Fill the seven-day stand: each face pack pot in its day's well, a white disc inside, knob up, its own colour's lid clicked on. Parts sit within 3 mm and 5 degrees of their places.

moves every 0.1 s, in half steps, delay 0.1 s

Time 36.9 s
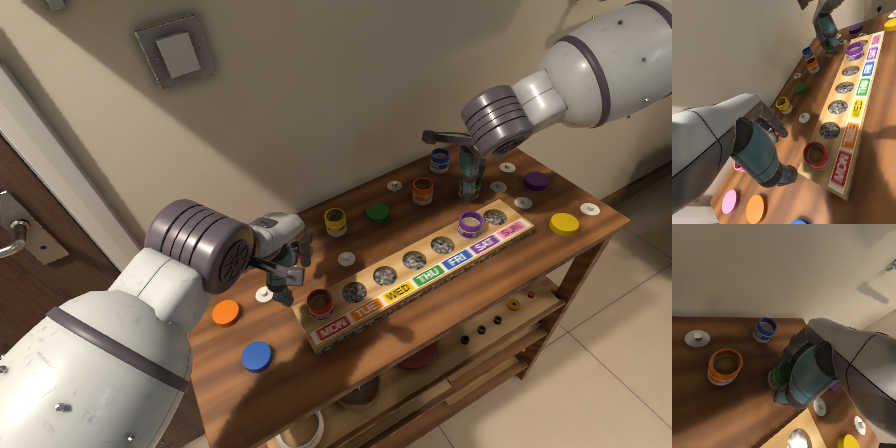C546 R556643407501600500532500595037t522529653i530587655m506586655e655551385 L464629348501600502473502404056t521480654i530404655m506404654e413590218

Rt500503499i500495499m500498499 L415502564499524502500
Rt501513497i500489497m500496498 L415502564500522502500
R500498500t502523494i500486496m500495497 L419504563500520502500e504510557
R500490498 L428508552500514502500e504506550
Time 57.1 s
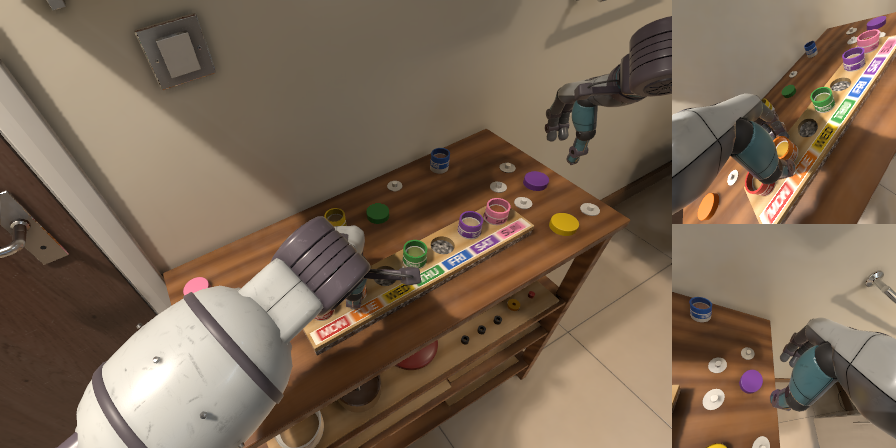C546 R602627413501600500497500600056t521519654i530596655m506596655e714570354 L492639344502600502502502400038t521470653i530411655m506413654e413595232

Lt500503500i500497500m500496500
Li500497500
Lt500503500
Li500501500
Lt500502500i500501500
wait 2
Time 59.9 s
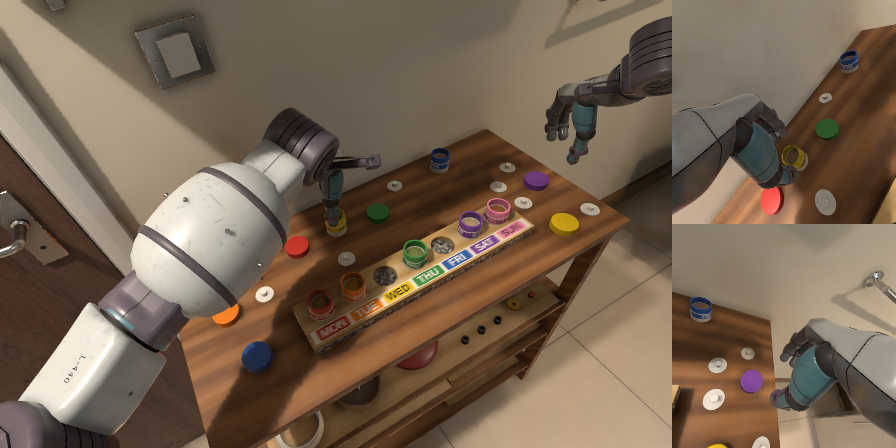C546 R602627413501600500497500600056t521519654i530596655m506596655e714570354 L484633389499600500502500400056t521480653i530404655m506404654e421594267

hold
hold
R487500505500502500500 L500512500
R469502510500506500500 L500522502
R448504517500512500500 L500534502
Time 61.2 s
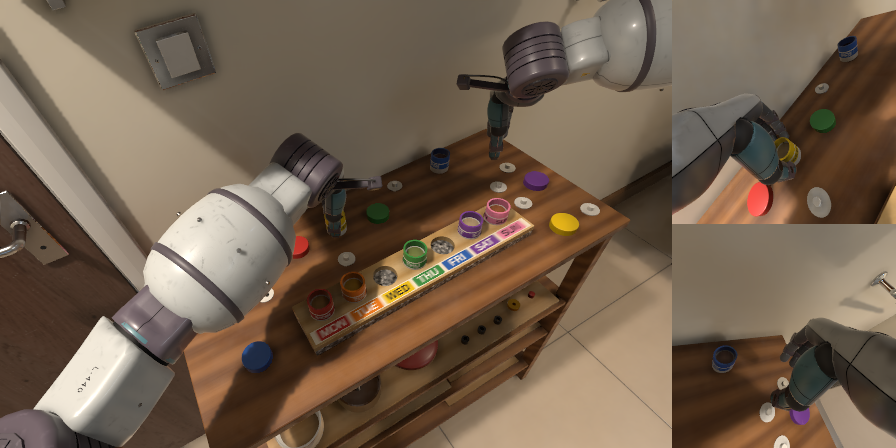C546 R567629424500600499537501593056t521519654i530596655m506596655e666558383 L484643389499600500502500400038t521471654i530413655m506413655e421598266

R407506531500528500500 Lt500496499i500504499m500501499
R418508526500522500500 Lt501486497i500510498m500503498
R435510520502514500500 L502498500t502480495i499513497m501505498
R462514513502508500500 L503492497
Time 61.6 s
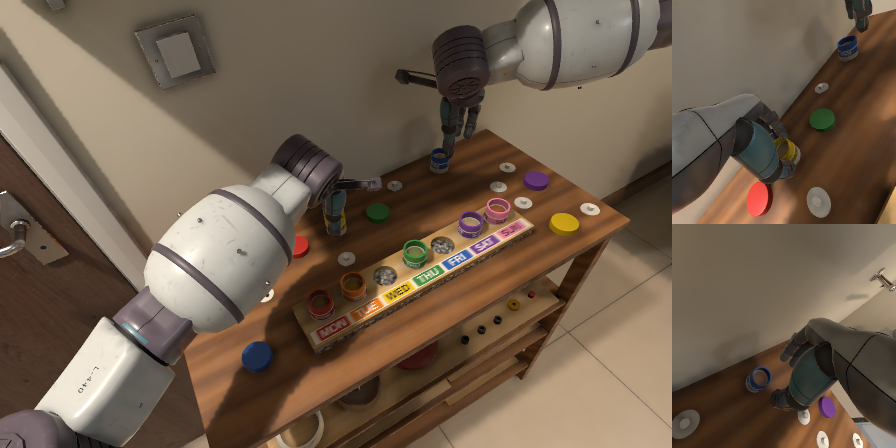C546 R548630430500600499554501584056t521519654i530596655m506596655e644559389 L484643389499600500502500400034t521470653i530414655m505416654e421598266

R481516507 L508482490i499514497m500506498
R495514503 L516474473m500506498
R500510500 L526470456
L537472440t501482496
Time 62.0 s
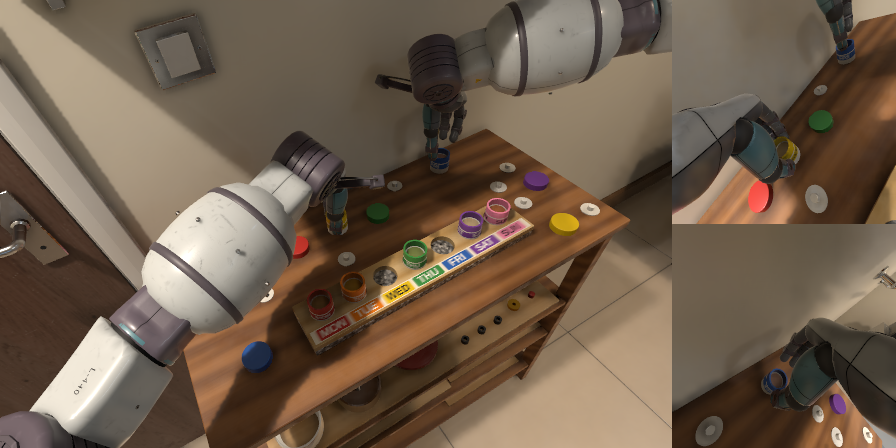C546 R545633432500600499555500583056t521519654i530596655m506596655e640560389 L486639385499600501502501400033t521469653i530414655m505417654e420597264

L542476428e487486470
L545480423t502479495i500515496m501506498e489484474
L545480423498500499500t502477494i500517496m501507498e490486476
L545480423t502474493i499518495m500508497e492490477
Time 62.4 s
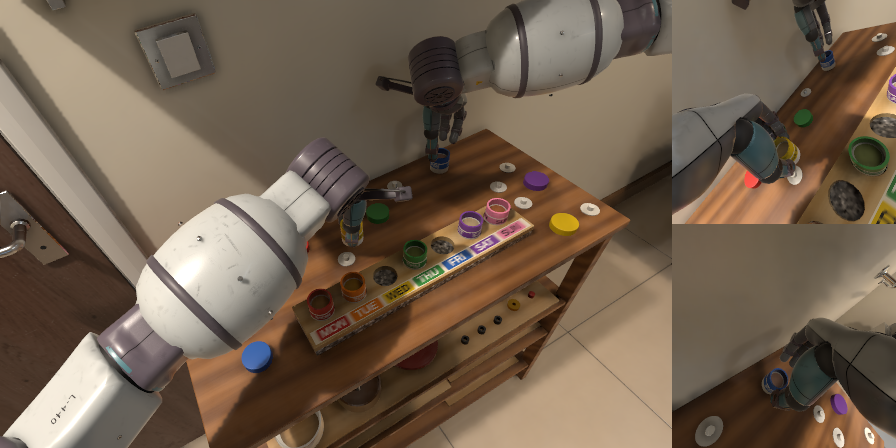C546 R545633431500600500555500583056t521519654i530596655m506596655e641560389 L495634371499600501502501400033t521469653i530414655m506417654e418594258

L546482425i499518495m500508497e493490481
R500500500 L539486433
L534492444
L522502464
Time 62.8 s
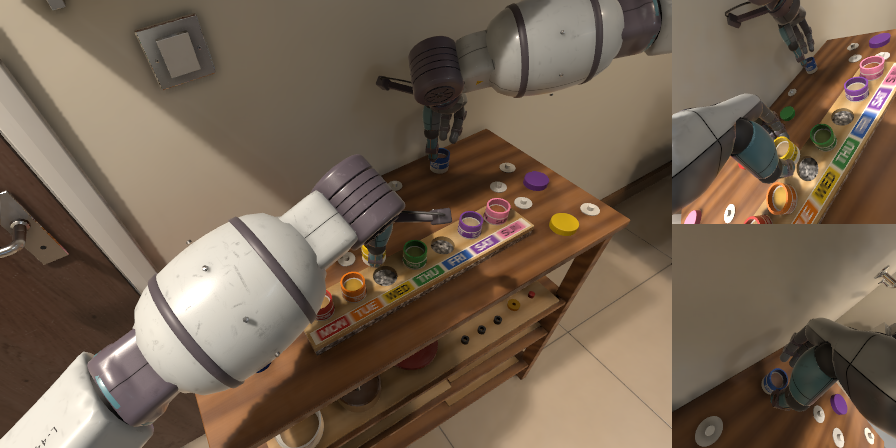C546 R545633431500600500555500583056t521519654i530596655m506596655e641560389 L504631356500600501502501400033t521469653i530415655m505417654e416593254

L514512480
L504514493t502481495i499514496m501505498
L501510498t502482496i499513497
hold
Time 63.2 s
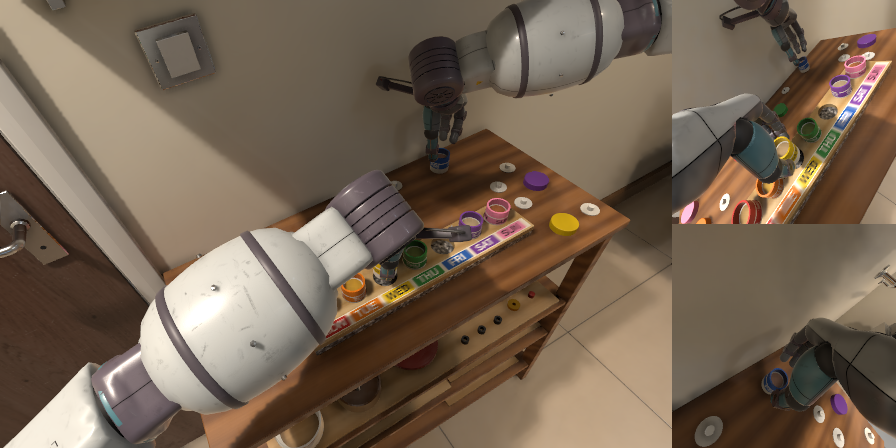C546 R545633431500600500555500583056t521519654i530596655m506596655e641560389 L506633352500600500502500400033t521469653i530415655m506417654e416594254

L500502500
hold
hold
L500500498502500500500
L500502498503500497500
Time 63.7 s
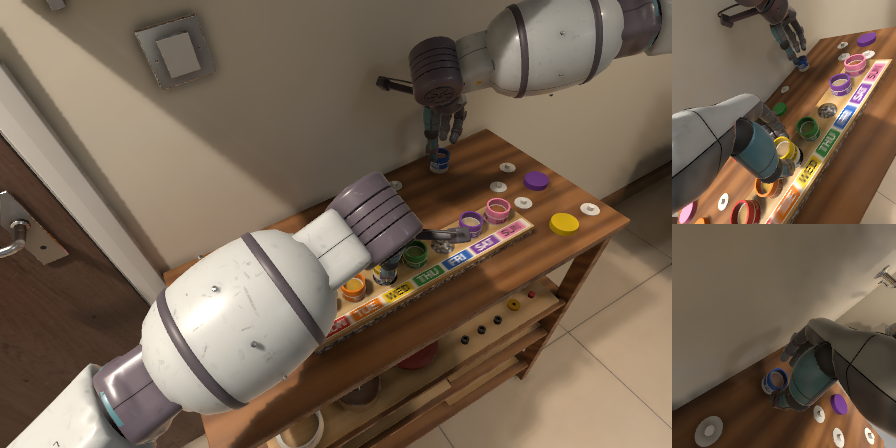C546 R545633431500600500555500583056t521519654i530596655m506596655e641560389 L506633352500600500502500400034t521469653i530414655m506417654e416595254

L499504496505500497500
L498508499
L500510500
L500512502
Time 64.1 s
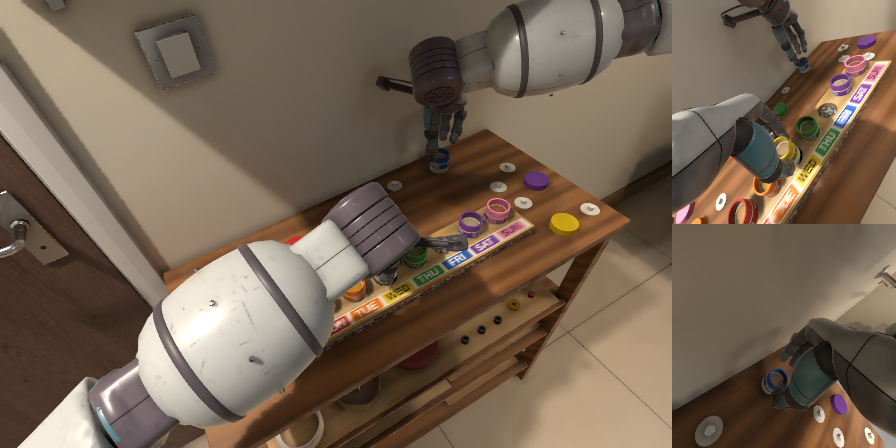C546 R545633431500600500555500583056t521519654i530596655m506596655e641560389 L506635352501600503502503400034t521469653i530414655m506417654e416596251

L500512500
L500512500
L500510500
L500510500
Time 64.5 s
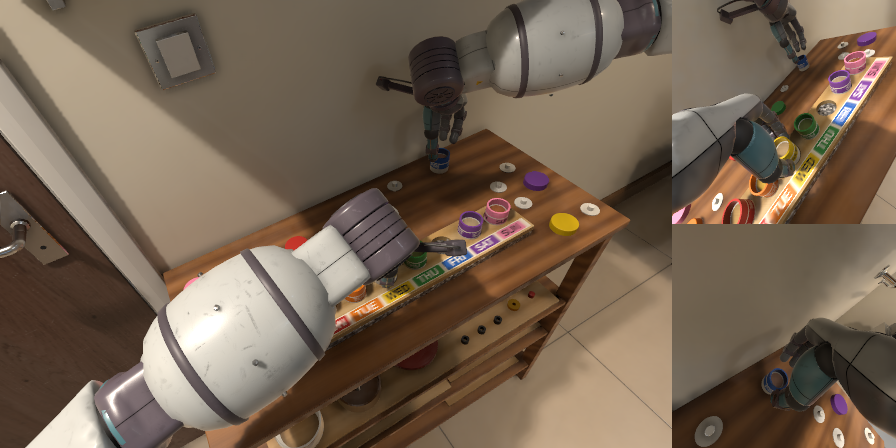C546 R545633431500600500555500583056t521519654i530596655m506596655e641560389 L506637352502600503502503400034t521469653i530414655m506417654e416597251

L500510500
L500512500
L500510500t501491498i500507498m500502499e500498500
L500504500t499500500i500501500m500501500
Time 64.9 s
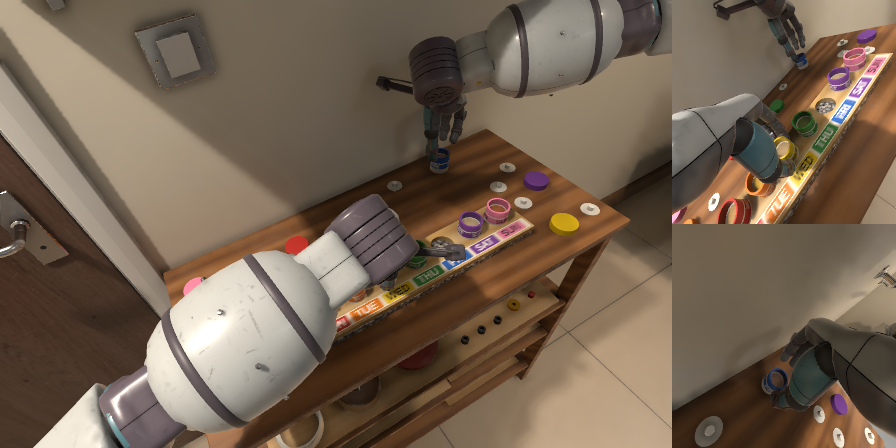C546 R545633431500600500555500583056t521519654i530596655m506596655e641560389 L506639352502600503502503400034t521469653i530414655m506416654e416598251

Lt500501500i500499500m500499500
hold
Lt500501500i500499500m500499500
Li500499500m500499500
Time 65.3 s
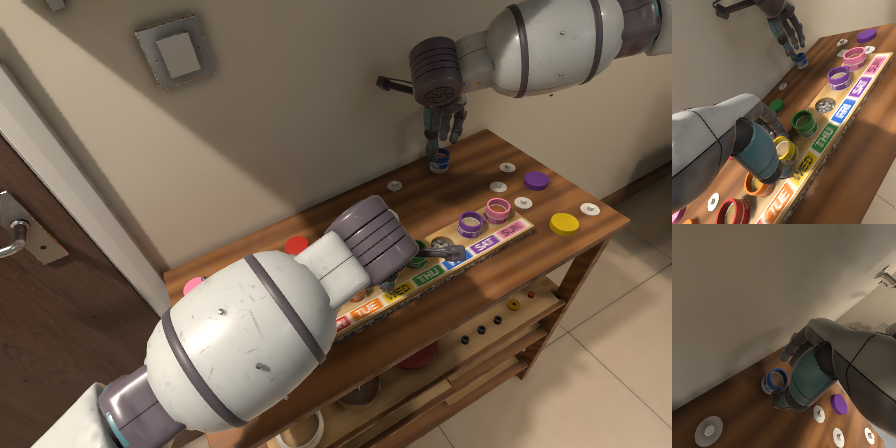C546 R545633431500600500555500583056t521519654i530596655m506596655e641561389 L506639352502600503502503400038t521472653i530412655m506415654e416598251

Lt500505500i500495500m500494500
Lm500494500
Lt501503500i500498500m500496500
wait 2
Li500501500
Lt500499500
hold
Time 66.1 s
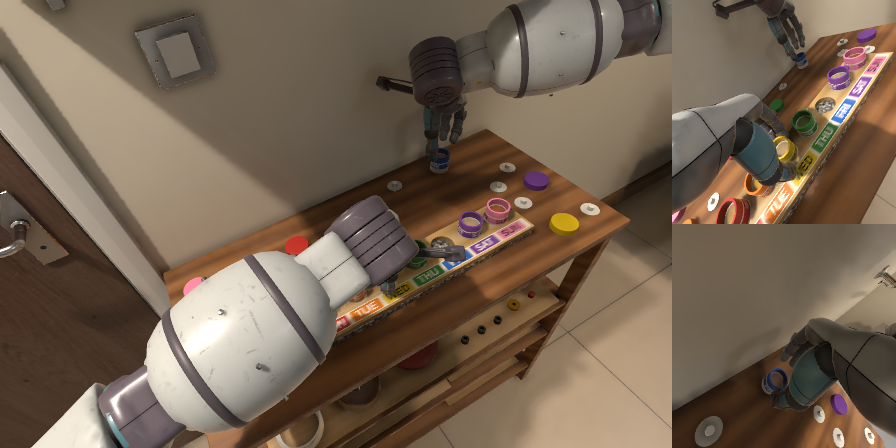C546 R545633431500600500555500583056t521519654i530596655m506596655e641560389 L506639352502600503502503400045t522475653i530409655m506409654e416598251

hold
R500510500 L500498500t500503500i500497500m500497500
R500520500 L500496500t500506500i500495500m500494500
R500532500 L500490500m500495500
R500536500 L500480500t500503500
R500532500 L495464497
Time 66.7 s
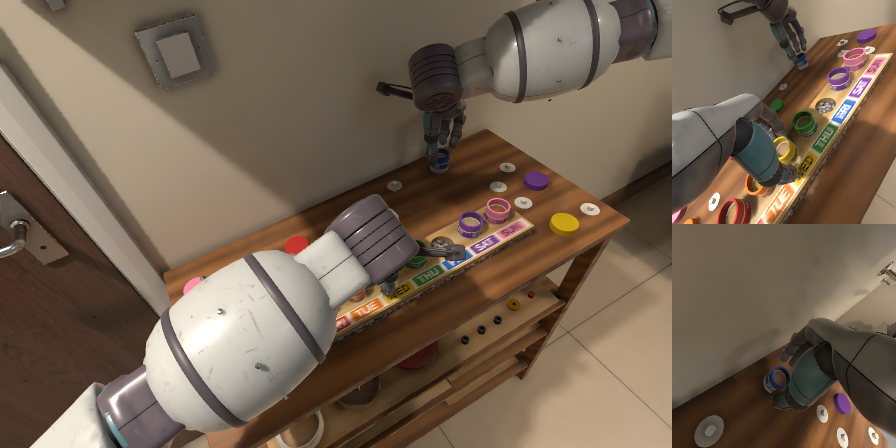C546 R545638431500600500555500583056t521519654i530596655m506596655e640563390 L506638352501600503502503400055t521480653i530405655m506404654e416597251

R500522500t500502500i500498500m500498500 L490452492
R500512500t500506500i500494500m500494500 L474458486498500500500
R500506500t500509500i500491500m500491500 L458472479
Rt500511500i500490500m500489500 L446486474496500501500e487478439
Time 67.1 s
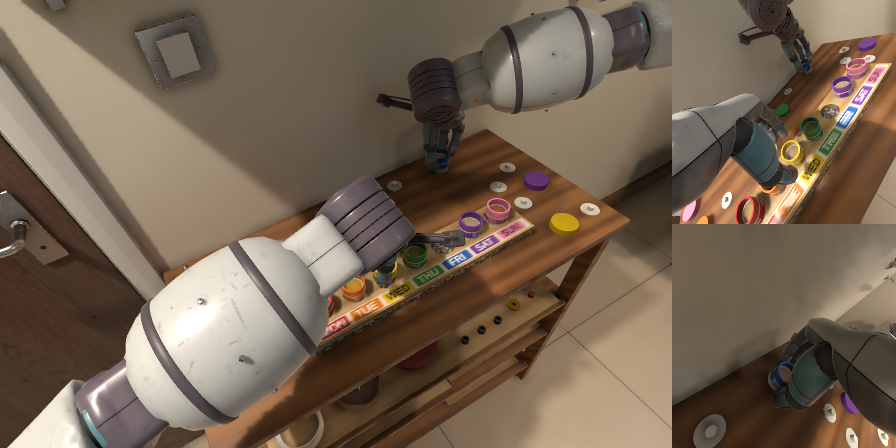C546 R545642432500600500555500583049t521523654i530592655m506592655e640565390 L502630350501600502502502400056t521480653i530404655m506404654e414593246

Rt500511500i500494500m500494500 L446492472e488478435
Rt500500499i500498500m500494500 L446494472499500502500
Rt500504499i500495499m500498499 L448496472499500502500
Rt501515496i499489497m500495498 L459496477
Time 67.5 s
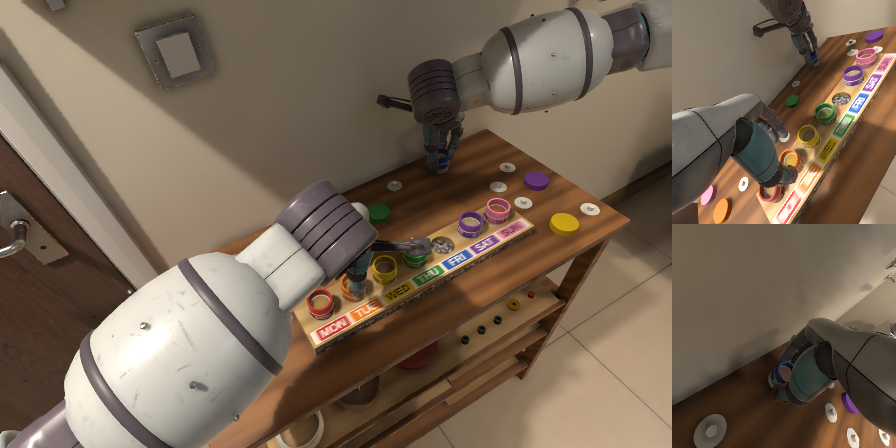C546 R545642432500600500555500583037t521528654i530586655m506584655e640565390 L491628344500600501501501400056t521480653i530404655m506404654e412589232

Rt502525494i499485496m500493497 L472496486
R500490498t503527492i499484495 L486498495
R500480492t503527493i500483495m500491497 L496500499
R496468476500496500500
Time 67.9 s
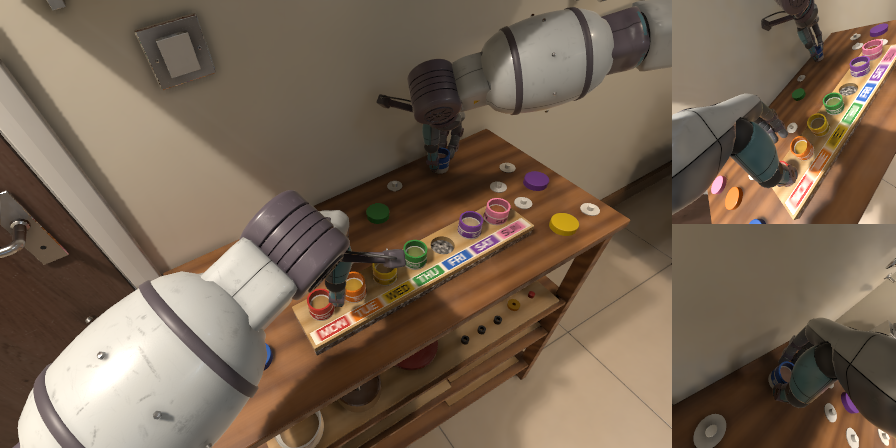C546 R545641431500600500555500583033t521531653i530584654m506584655e640564390 L486627341500600501502501400056t521480653i530404655m506404654e412589227

R492462457500490500500i500482495
R488462433500482500500e511470495
R485468411500474500500
R482476401500468500500
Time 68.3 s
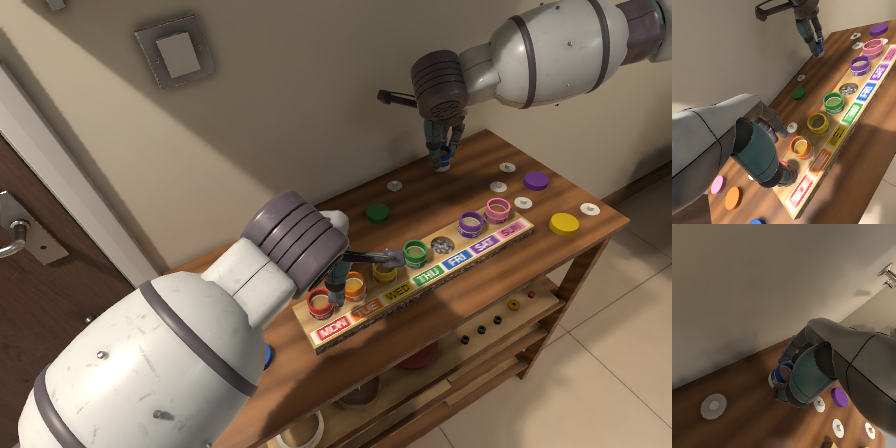C546 R543634421500600500547500588033t521531653i531584655m505584654e643559389 L486627341500600501502501400056t521480653i530404655m506404654e412588227

R484482399498466499500
R482484401498464499500
R482486401498464500500
R482486401498464500500e501482496
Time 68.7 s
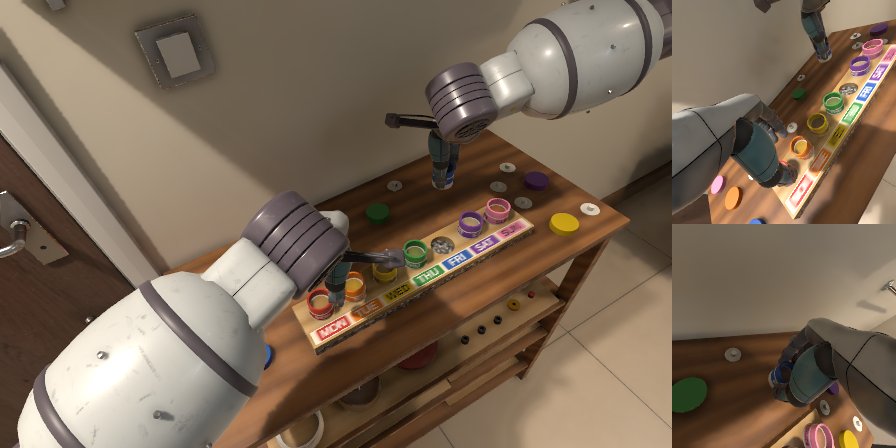C546 R540630400500600501524499597033t521531653i531584655m505584654e645557388 L486627341500600501502501400056t521480653i530404655m506404654e412588227

R482486399498464500500
R481486398498466499500
R482494399498468499500
R484506416498476500500
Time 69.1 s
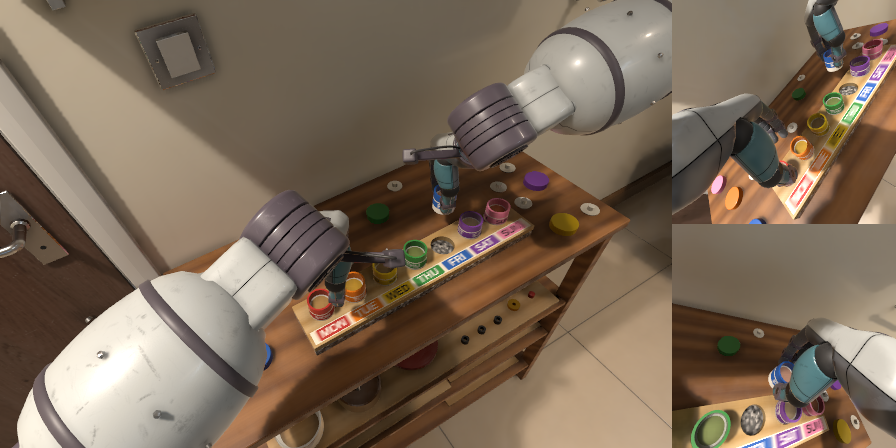C546 R536627379500600501500499600033t521531653i531584655m505584654e643553388 L486627341500600501502501400056t521480653i530404655m506404654e412588227

R487518437498484500500
R493524465498492500500
R496522484498496500500e490508502
R499518496e500502502
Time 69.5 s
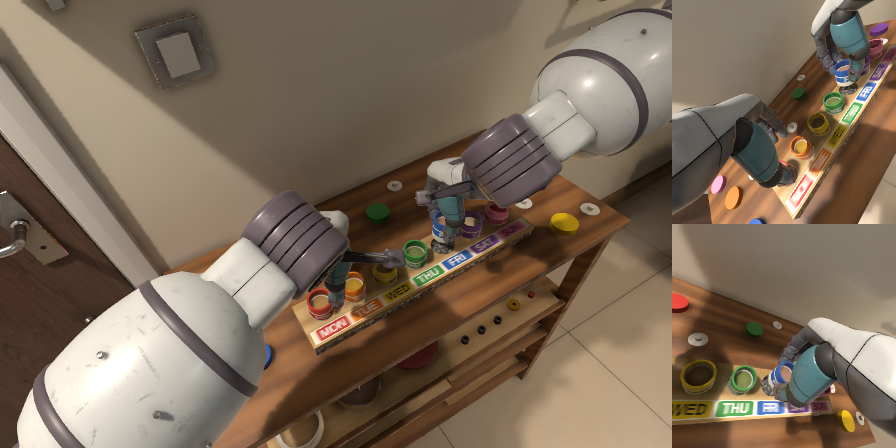C546 R534631368500600501489499599033t521531653i531584655m505584654e639555389 L486627341500600501502501400056t521480653i530404655m506404654e412588227

R500510500
hold
R500502500
hold
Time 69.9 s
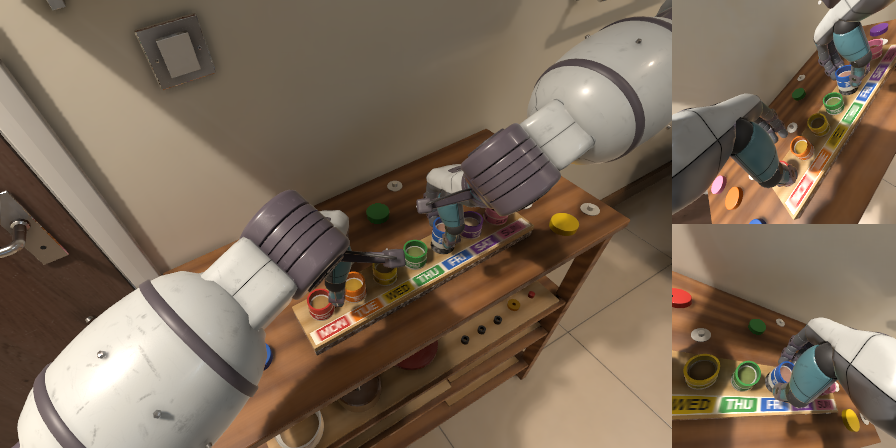C546 R534633367500600500489500599033t521531653i531584655m505584654e639555389 L486627341500600501502501400056t521480653i530404655m506404654e412588227

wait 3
R500502500
R500504500
R500508500
R500510500
R500512500
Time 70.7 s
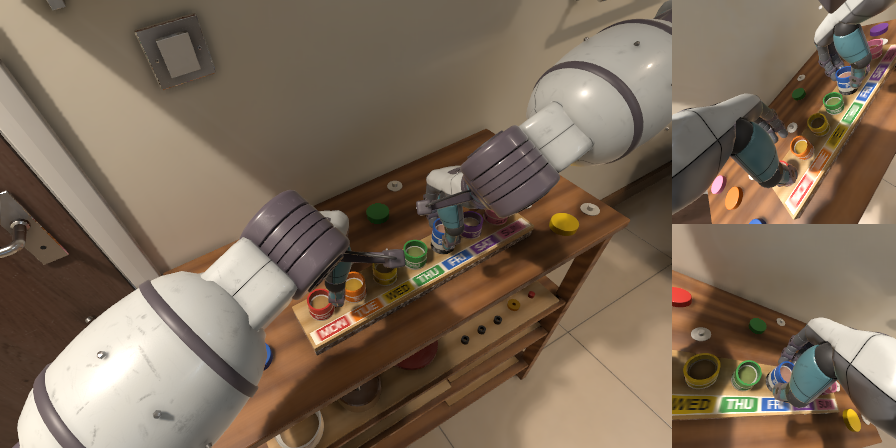C546 R534634367500600500489500599033t521531653i531584655m505584654e638556389 L486627341500600501502501400056t521480653i530404655m506404654e412588227

R500510500
R500510500
R500510500
R500510500
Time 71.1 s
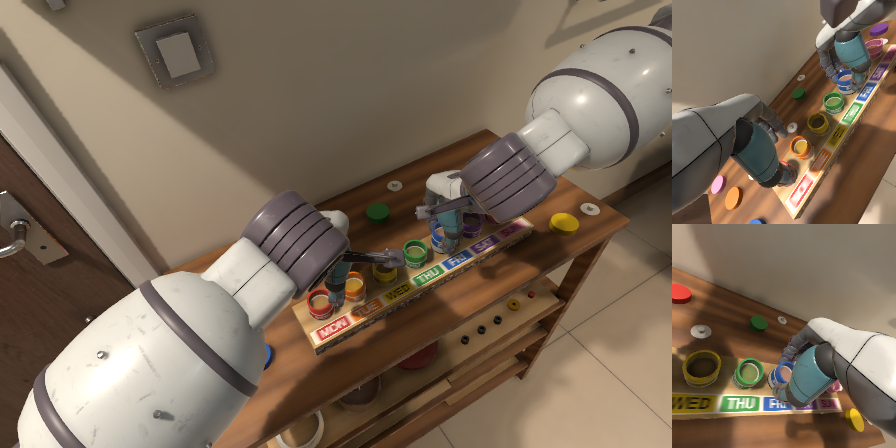C546 R534636367500600500489500599033t521531653i531584655m505584654e638558389 L486627341500600501502501400056t521480653i530404655m506404654e412588227

R500510500
R500510500
R500508500t501513497i499491498m501495499
Rt501500500i500499500m500499500
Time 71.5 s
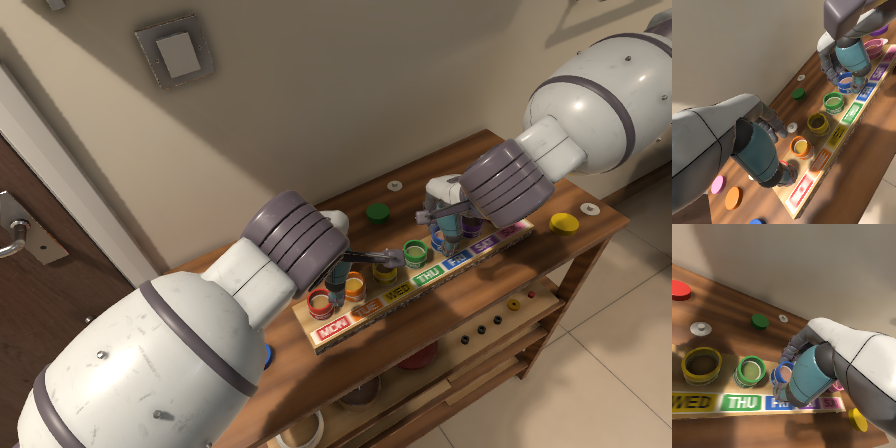C546 R534639368500600500489500599033t521531653i531584655m505584654e638559389 L486627341500600501502501400056t521480653i530404655m506404654e412588227

Rt500499500i500501500m500501500
hold
Rt500500499i500501500m500501500
Ri500501500m500501500
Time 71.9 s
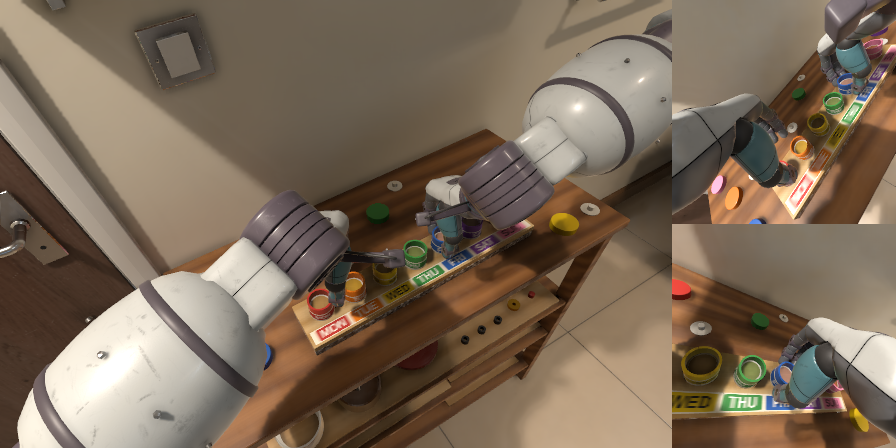C546 R534639368500600500489500599037t521528653i531586655m505585655e638559389 L486627341500600501502501400056t521480653i530404655m506404654e412588227

Rt500496500i500505500m500506500
Ri500506500m500506500
Ri499503500
Rt500499500
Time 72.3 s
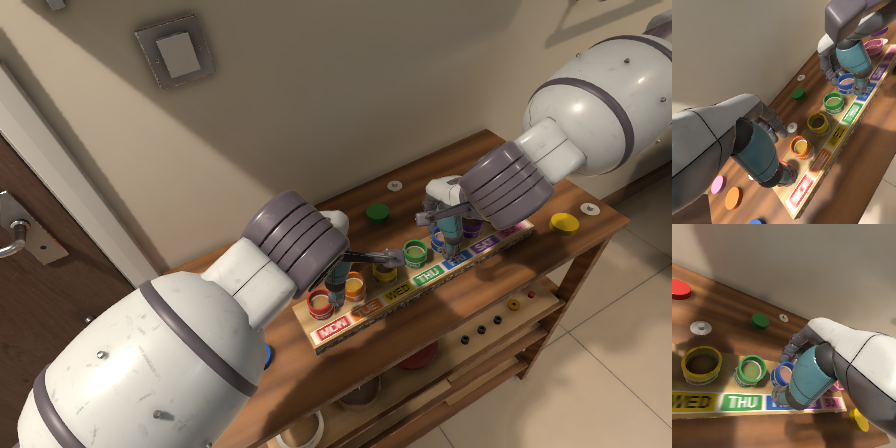C546 R534639368500600500489500599047t521524653i530591655m505591655e638559389 L486627341500600501502501400056t521480653i530404655m506404654e412588227

hold
Rt500501500m501500500
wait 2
Lt500501500i499498500m500501500
Lt500508501i498490501m500511496
Lt500520501i495481501m501531476
Lt500524500i493473498m502539452
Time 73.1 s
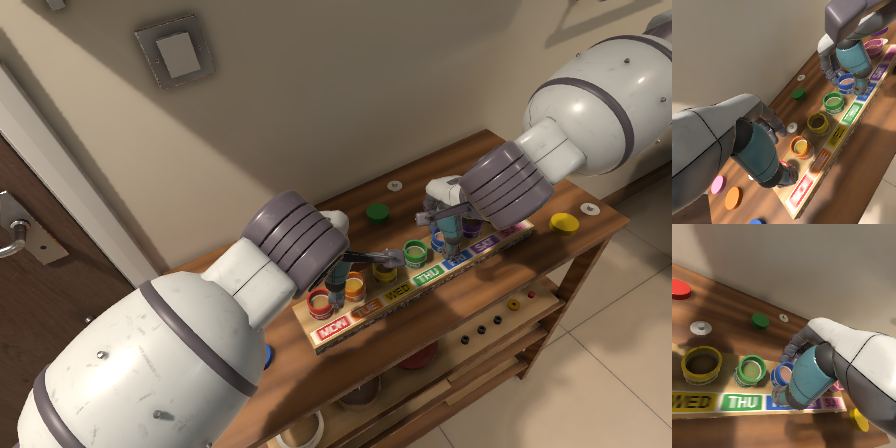C546 R534639368500600500489500599046t521525653i530591655m506591655e638559389 L486627341500600501502501400063t521489654i528393656m506419646e412588227

Lt500524498i494477497m502525453
Lt500516497m502510470
Lt500508498m501501486
Lm500501493
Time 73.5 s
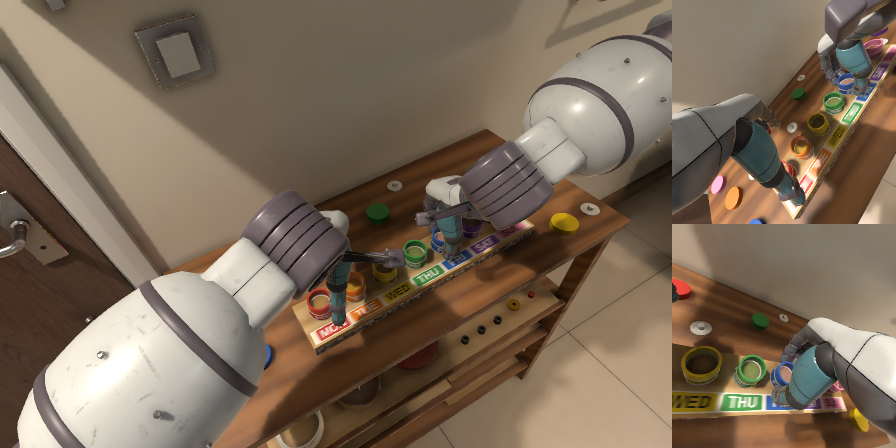C546 R534639368500600500489500599046t521525653i530591655m506591655e638559389 L486627341500600501502501400084t521513652i522371653m509446597e412588227

Lm500500496
hold
Lm500500499
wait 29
Rt500499500i500501500 L486504503t500494502i500502501
R500496500t500495500i500504500m500504500 L473508507t500490501i499505501
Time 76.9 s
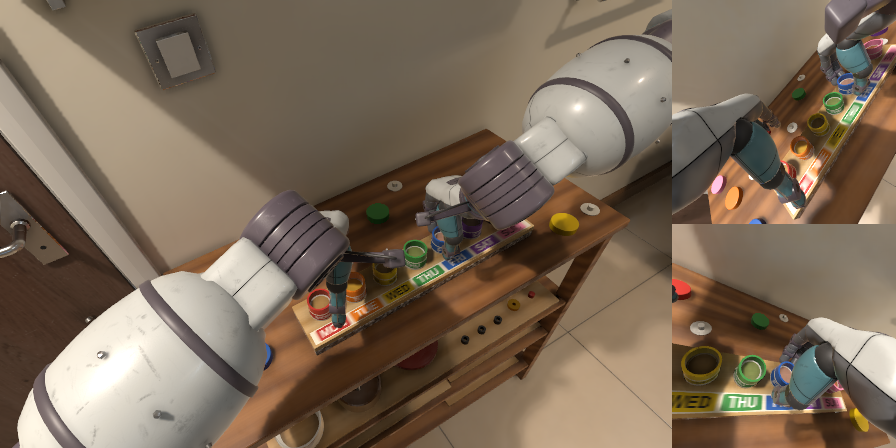C546 R534639368500600500489500599046t521525653i530591655m506591655e638559389 L486627341500600501502501400085t521514652i522372653m508446593e412588227

R500490498t500494500i500505500m500505500 L463512509t500488501i499508501
R500480500 L464514511t500489500i500509501
R505470503t500498500 L464512511t500490500i500509500
R512462507 L463512509t500489500i500510500
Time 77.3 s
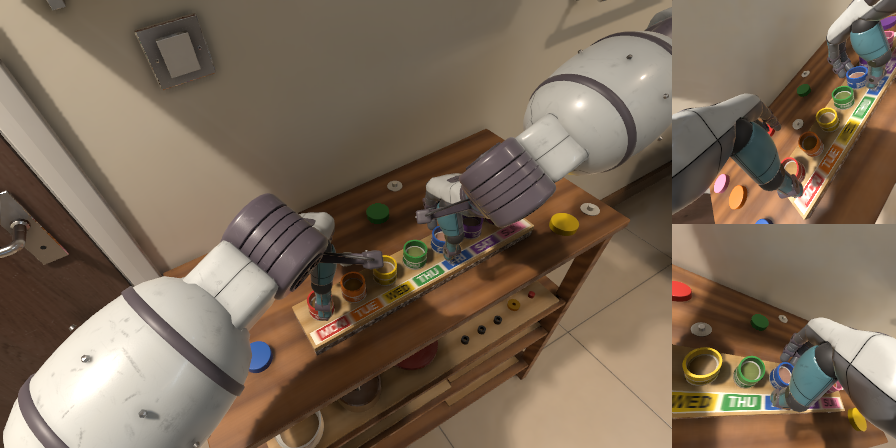C546 R534636367500600500489500599056t521520653i530596655m506596655e639557389 L479630343500600500501500400065t521499653i521382655m508446593e412589223

R523462511 L463510509t500490499i500510500
R528466514 L465512509t501490494i500510498
R526474514 L465512510t502489486i501510492
R519484512 L465512510t502490483i502510487
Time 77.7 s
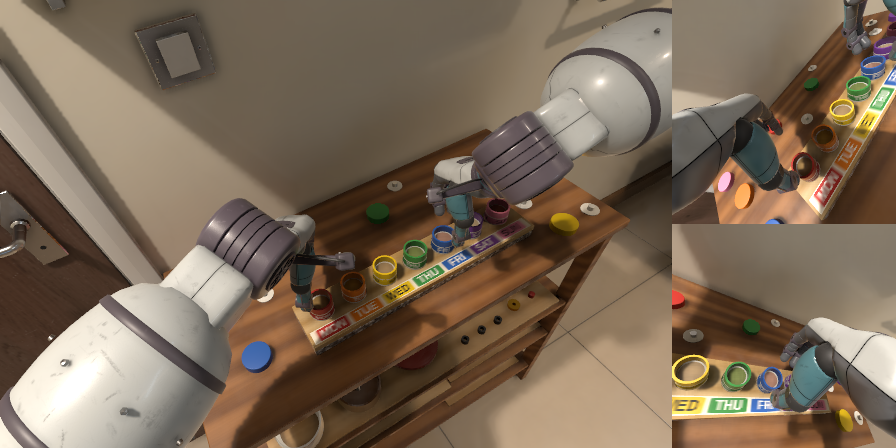C546 R539629370500600500489500599056t521520653i530596655m506596655e647554387 L472632345500600501501501400044t522485650i521396653m508446593e412589220

R510492508 L462512511t502494486i503509483
R503498503 L461512509t501494493i502509489
R500500500 L463512509t500492498i501509495
Re498494499 L465512509t500490499i501509499
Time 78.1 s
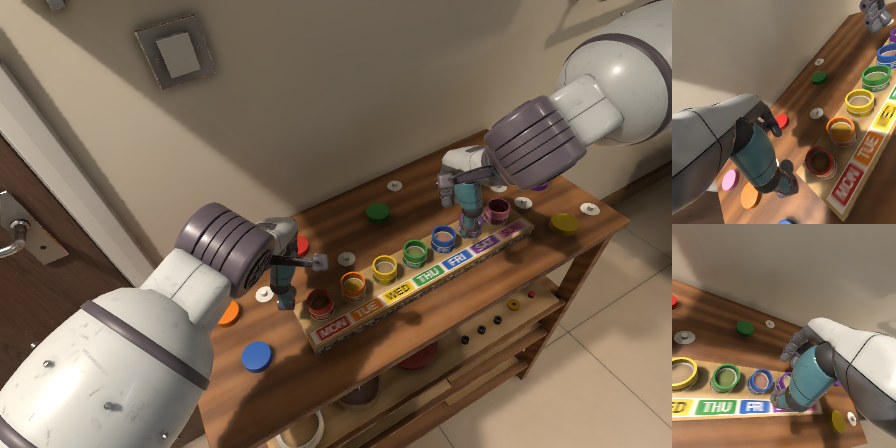C546 R541627371500600500489500599056t521520653i530596655m506596655e649554387 L464634347500600501502501400027t524475634i525410636m508446593e413590218

L465512510i501510500e501498494
L465512510i501505500e501496496
L464512511t500495500i501505500e501498496
L463516509t500504500i500502499e501502496
